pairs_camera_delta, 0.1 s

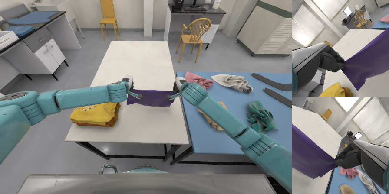R 171 -40 621, 2 35 94, 3 -94 35, 0, tips 17 41 124, 22 51 126, 4 42 123. L -86 -49 626, 1 34 94, -4 94 -34, 0, tips 12 -41 124, 22 -48 125, 5 -49 125. Base. Head 0 52. Camera 1447, 0 -62 -79

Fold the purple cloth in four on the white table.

R: position x=+1 y=-26 z=+17 rotation rx=-1.0 ry=+0.0 rz=+0.0 thumb thumb_x=+2 thumb_y=+33 thumb_z=-18 index index_x=-3 index_y=-23 index_z=-13 middle middle_x=+0 middle_y=-7 middle_z=-5 | L: position x=+1 y=-26 z=+17 rotation rx=-1.5 ry=+0.0 rz=+0.0 thumb thumb_x=+8 thumb_y=-34 thumb_z=-18 index index_x=-4 index_y=+24 index_z=-13 middle middle_x=+0 middle_y=+12 middle_z=-7 | base forward=+0 left=+0 turn_left=+0.0 | head pan=-0.1 tilt=+0.0
